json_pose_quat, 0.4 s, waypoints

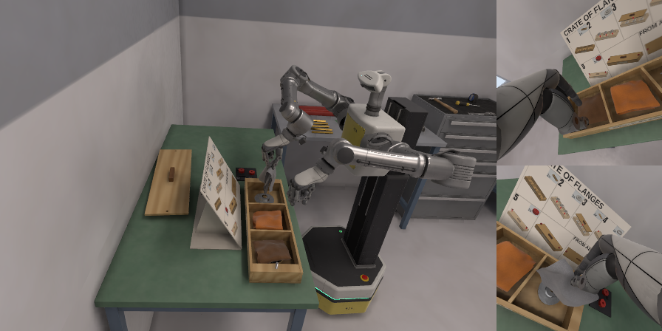R 559 203 192, 0 0 -100, 100 -7 0, 0, tips 17 40 135, 18 56 136, 7 49 68, -11 47 60. L 503 478 212, 0 0 -100, -98 -18 0, 14, tips 15 -29 134, 16 -72 135, 7 -47 80, -11 -43 71. Base. Camera 815 1331 866, -12 -85 -51, -99 10 7
{"right": {"position": [0.559, 0.203, 0.192], "rotation": [0.000, 0.730, 0.683, 0.002], "gripper": 0.000, "thumb": [0.017, 0.040, 0.135], "index": [0.018, 0.056, 0.136], "middle": [0.007, 0.049, 0.068], "ring": [-0.011, 0.047, 0.060]}, "left": {"position": [0.503, 0.478, 0.212], "rotation": [0.002, 0.767, -0.642, -0.002], "gripper": 0.014, "thumb": [0.015, -0.029, 0.134], "index": [0.016, -0.072, 0.135], "middle": [0.007, -0.047, 0.080], "ring": [-0.011, -0.043, 0.071]}, "base": [0.000, 0.000, 0.000]}

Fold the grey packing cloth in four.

{"right": {"position": [0.522, 0.199, 0.224], "rotation": [-0.003, 0.729, 0.684, 0.002], "thumb": [0.021, 0.072, 0.121], "index": [0.024, 0.023, 0.119], "middle": [0.007, 0.048, 0.069]}, "left": {"rotation": [0.004, 0.764, -0.646, 0.001], "thumb": [0.015, -0.028, 0.134], "index": [0.016, -0.071, 0.135]}, "base": [0.000, 0.001, 0.000]}
